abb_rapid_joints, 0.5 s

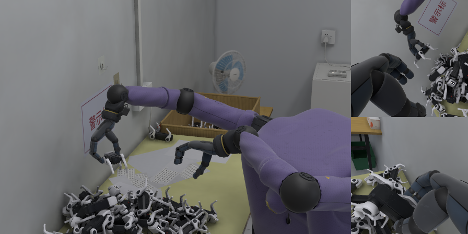R joints 126 62 -98 77 102 -76 28, 609 -416 1023, -17 31 -93, 97 -10 -21, 39, tips 16 10 106, 26 65 107, 7 65 107. L joints 118 10 -82 113 -132 63 -127, 475 -131 1068, 49 -22 -85, -41 80 -44, 51, tips 17 -7 106, 26 -74 107, 7 -74 107. Torso joints 213. Camera 1238 1220 1778, -44 -83 -34, -88 48 -1
T_ROB_R: MoveAbsJ [125.9,62.2,-97.6,76.5,101.5,-76.1,27.9], vmax, fine, tool0;
T_ROB_R: g_MoveTo 39.2;
T_ROB_R: Set_thumb [16.5,9.9,105.6];
T_ROB_R: Set_index [26.3,64.7,106.5];
T_ROB_R: Set_middle [7.2,64.8,106.5];
T_ROB_L: MoveAbsJ [118.3,10.1,-81.8,112.8,-132.2,63.4,-126.9], vmax, fine, tool0;
T_ROB_L: g_MoveTo 51.3;
T_ROB_L: Set_thumb [16.8,-6.9,105.8];
T_ROB_L: Set_index [26.3,-73.8,106.5];
T_ROB_L: Set_middle [7.2,-73.8,106.5];
Set_torso [213.2];

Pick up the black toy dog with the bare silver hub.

T_ROB_R: MoveAbsJ [119.9,74.9,-88.2,94.2,121.8,-67.4,17.6], vmax, fine, tool0;
T_ROB_R: g_MoveTo 24.4;
T_ROB_R: Set_thumb [16.5,28.9,102.6];
T_ROB_R: Set_index [26.3,51.2,102.6];
T_ROB_R: Set_middle [7.2,56.6,104.6];
T_ROB_L: MoveAbsJ [111.2,4.3,-75.9,98.1,-132.5,36.5,-134.2], vmax, fine, tool0;
T_ROB_L: Set_thumb [16.9,-6.6,105.8];
T_ROB_L: Set_index [26.3,-74.3,106.8];
T_ROB_L: Set_middle [7.2,-74.3,106.8];
